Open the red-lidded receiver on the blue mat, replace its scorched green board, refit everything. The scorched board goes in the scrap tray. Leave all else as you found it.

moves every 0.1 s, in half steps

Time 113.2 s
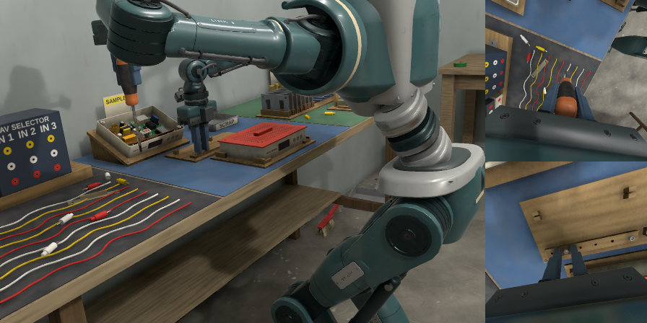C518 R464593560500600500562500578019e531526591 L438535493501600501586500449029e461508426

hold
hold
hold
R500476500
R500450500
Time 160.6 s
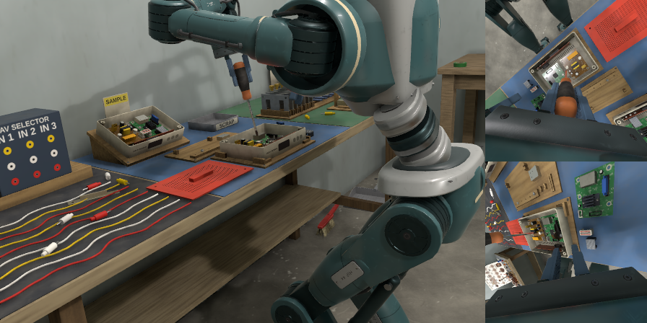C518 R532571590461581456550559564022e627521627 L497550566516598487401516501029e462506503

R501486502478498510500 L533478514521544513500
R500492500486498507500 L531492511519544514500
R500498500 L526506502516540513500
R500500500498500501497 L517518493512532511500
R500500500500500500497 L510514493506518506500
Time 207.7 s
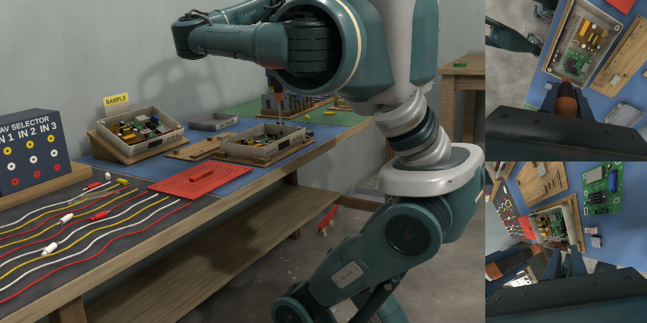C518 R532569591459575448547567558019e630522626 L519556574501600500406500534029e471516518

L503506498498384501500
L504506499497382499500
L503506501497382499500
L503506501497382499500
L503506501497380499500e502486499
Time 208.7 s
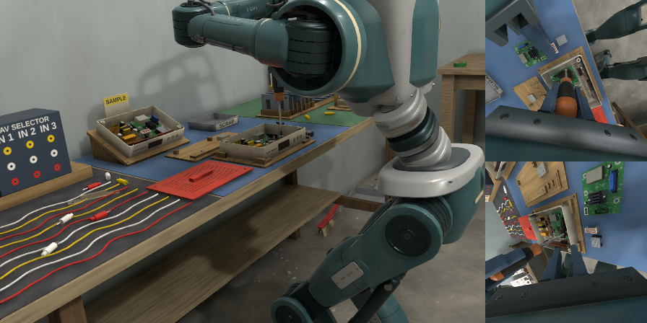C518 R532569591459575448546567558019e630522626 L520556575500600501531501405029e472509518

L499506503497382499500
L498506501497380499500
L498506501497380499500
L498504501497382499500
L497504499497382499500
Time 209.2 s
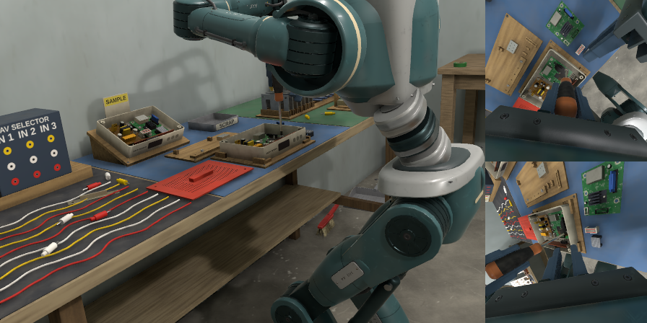C518 R532569591459575448547567558019e630522626 L520556576500600500599500487029e472505518

L499504498497380499500
L499504498497380499500
L499504498498382501500
L501504497498382501500
L499504496499380498500
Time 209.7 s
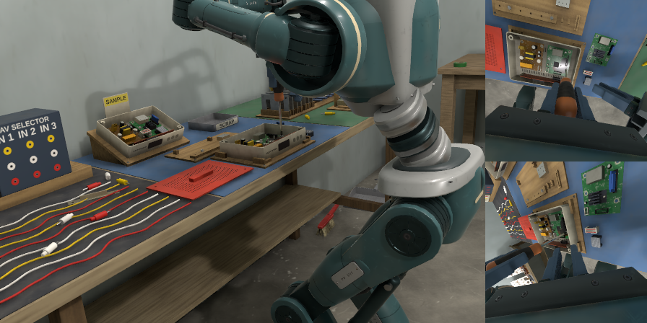C518 R532569591459575448547567558019e630522626 L519556575500600500555500583029e473500516

L499504496499380498500
L501504497497382499500
L502504499497382499500
L502504496497388499500
L502504499500430500500
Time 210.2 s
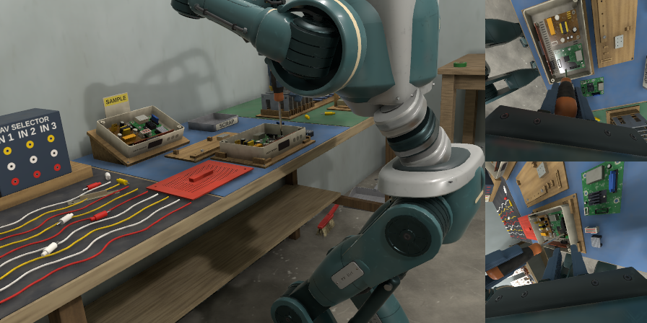C518 R532569591459575448547567558019e630522626 L519556574501600500451500587029e474494514

L502504499500476500500
hold
hold
L500496500499518498500
L500488500499544498500
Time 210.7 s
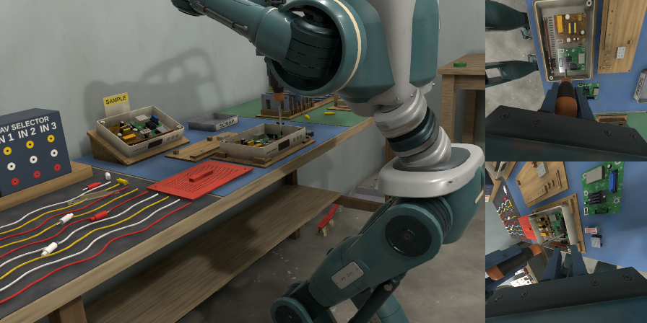C518 R532569591459575448547567558019e630522626 L519556574501600500446500584029e475493514

L501488502502576499500
L499494503502602499500
L499498503502614499500
L501500504502618499500
L502500503503618501500
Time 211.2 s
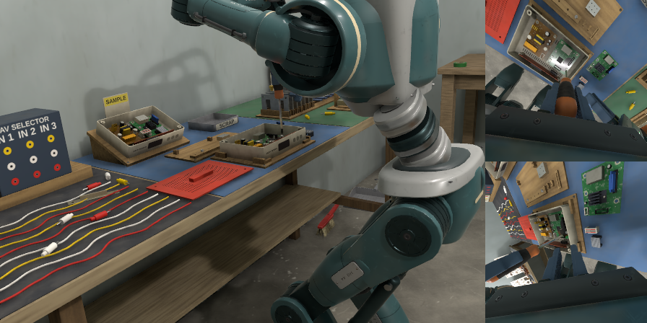C518 R532569591459575448547567558019e630522626 L519554575501600499536500593029e473499516

L502500503503618501500
L501500502502618499500
L503500501502618499500
L504500502502618499500
L504498499502618499500
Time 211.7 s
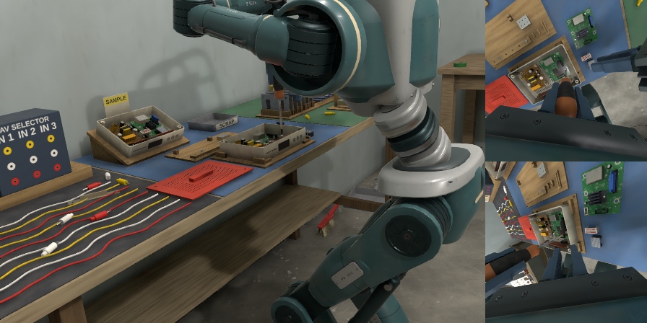C518 R532569591459575448547567558019e630522626 L520554576500600500600500508029e473505517

L503500498502616499500
L503500498502616499500
L503500498502618499500
L502500499502618499500
L501498497502618499500
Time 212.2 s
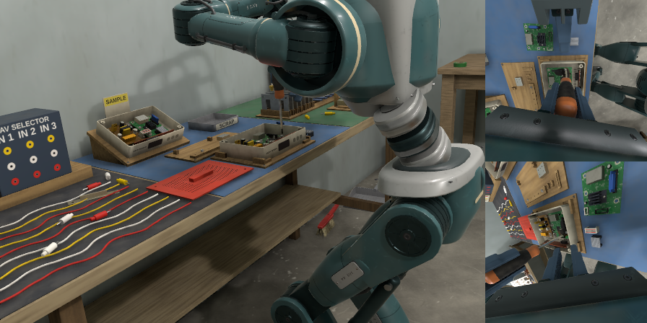C518 R532569591459575448547567558019e630522626 L520554575500600500551500414029e472509518

L501500497502618499500
L501500497502618499500
L499500496502618499500
L499500496502618499500
L499500498502612499500
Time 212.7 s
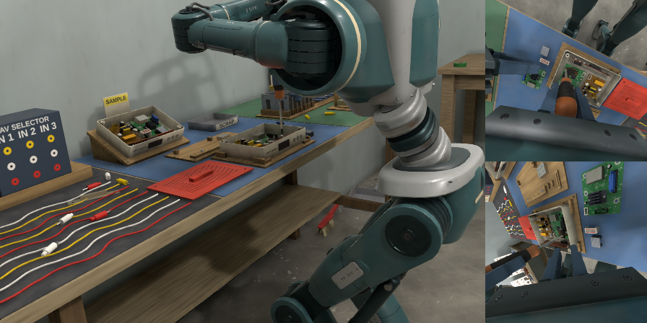C518 R532569591459575448547567558019e630522626 L521554574501600500445501417029e471513518

L497508499500588500500
L499518498500550500500
L500514500500480500500
L503506501498418501500
L504504502497388499500
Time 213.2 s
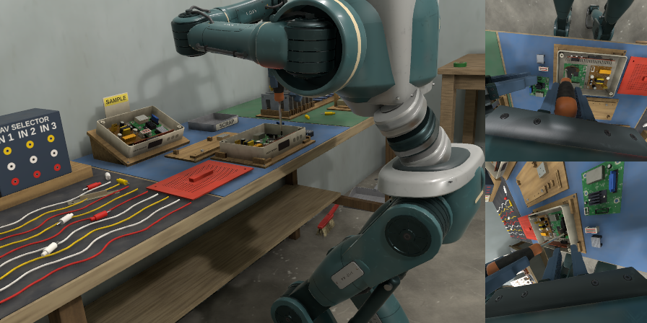C518 R532569590459575448546566558019e630522626 L520556574500600501427501432029e471514518

L502504503497382499500
L501504502497382499500
L501504502497382499500
L501504502497382499500
L501504502497382499500
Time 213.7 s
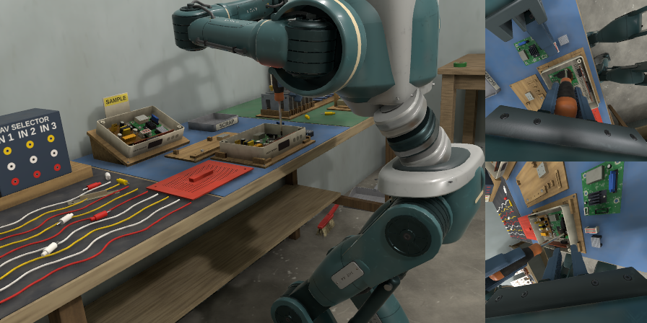C518 R532569591459575448547567558019e630522626 L520556575500600501537501407029e472511518

L499504503497382499500
L498504501497382499500
L498504501497382499500
L498504501497382499500
L499504498497382499500e502478496
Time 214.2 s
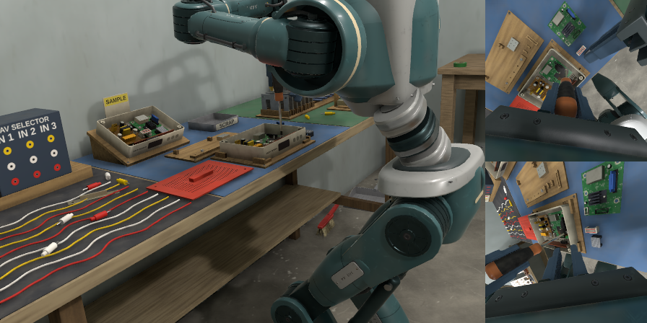C518 R532569591459575448547567558019e630522626 L520556576500600500600500491029e472507518

L499504498497382499500
L499504498497382499500
L499504498497382499500
L499504496497382499500
L499504496499382498500
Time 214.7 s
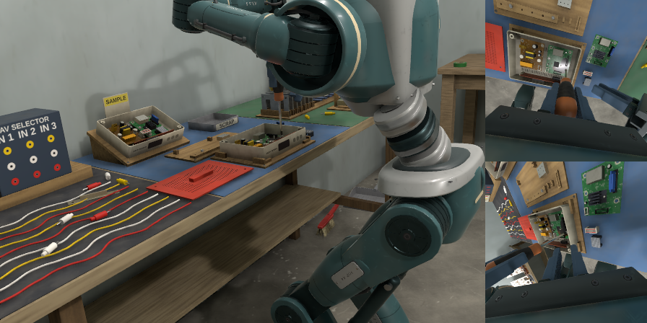C518 R532569591459575448547567558019e630522626 L519556575500600500553500585029e473502516

L499504496499382498500
L501504497497382499500
L503504498497382499500
L503504498497390499500
L503504498499430498500
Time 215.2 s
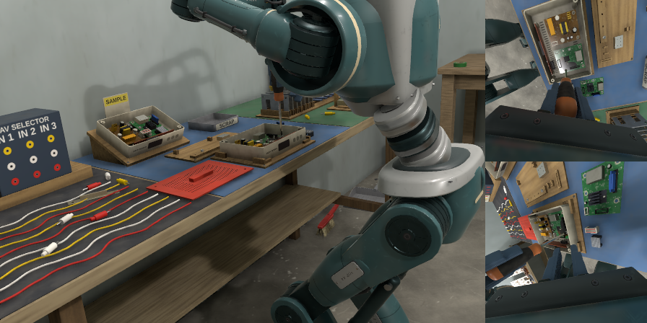C518 R532569591459575448547567558019e630522626 L519556574500600500451500587029e474495515

L502504499
hold
L502504499499498498500
L502504499499500498500
L500496500499518498500
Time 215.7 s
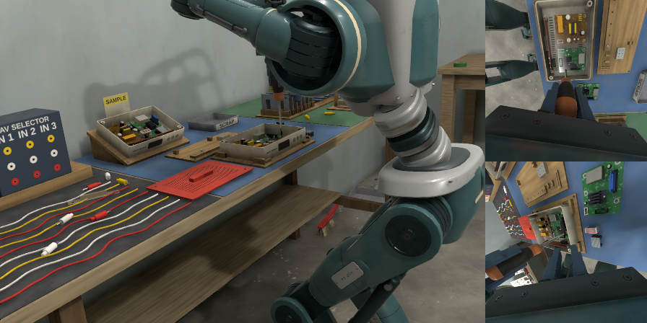C518 R532569591459575448547567558019e630522626 L519556574500600500444500583029e474495515

L500488500499540498500
L501488502502574499500
L499494503502602499500
L498498504502614499500
L501498504502618499500
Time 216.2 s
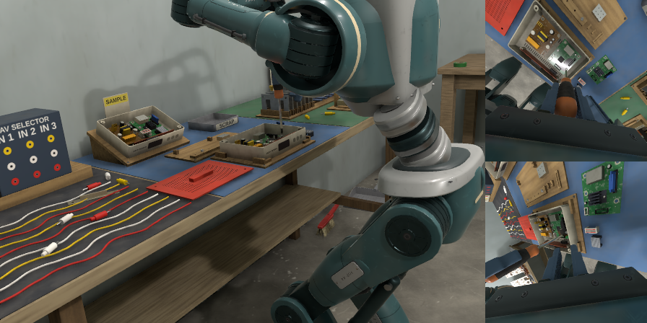C518 R532569591459575448547567558019e630522626 L519554575501600500525500597029e473499515

L502500503503618501500
L504500502503618501500
L503500501502618499500
L503500501502618499500
L503500501502618499500
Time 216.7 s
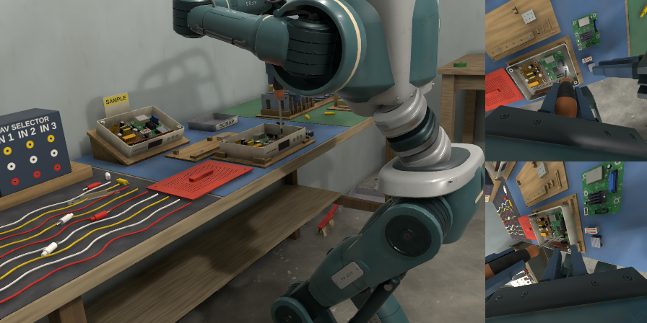C518 R532569591459575448547567558019e630522626 L520554575500600500598500520029e472505517

L503500501502618499500
L503500501502618499500
L504500499502618499500
L503500498502618499500
L502500496502618499500
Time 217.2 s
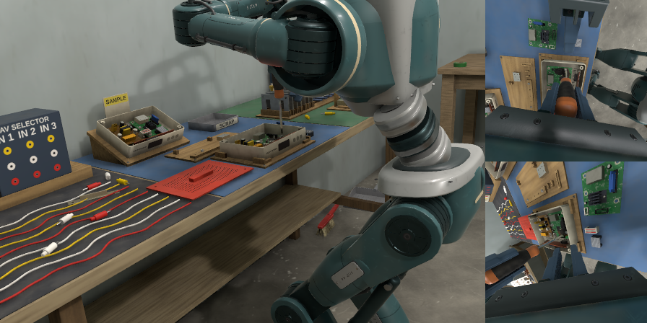C518 R532569591459575448547567558019e630522626 L520554575500600500560500420029e472509518

L502500496502618499500
L501498497502618499500
L501500497502618499500
L501500497502618499500
L498500497502618499500
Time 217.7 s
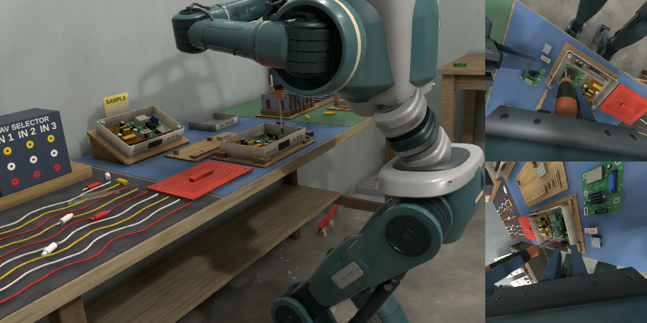C518 R532569591459575448547567558019e630522626 L521554574501600500454501411029e472513518

L498500497502612499500
L499510498502586499500
L499516498500550500500
L500512500498480501500
L501510502498416501500
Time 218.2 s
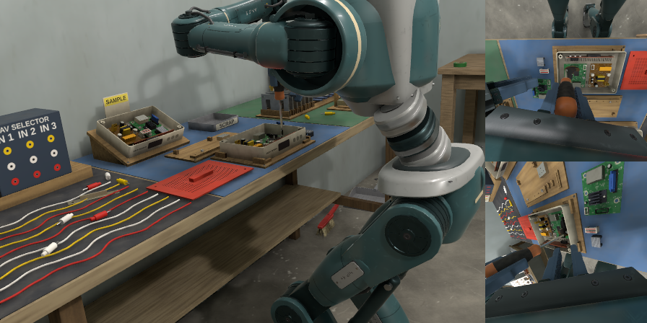C518 R532569590458575448546567558019e630522626 L521555574501600500427501431029e471515518

L501510502497388502500
L499510503497384502500
L499510503497382502500
L499510503497382502500
L498510504497382502500
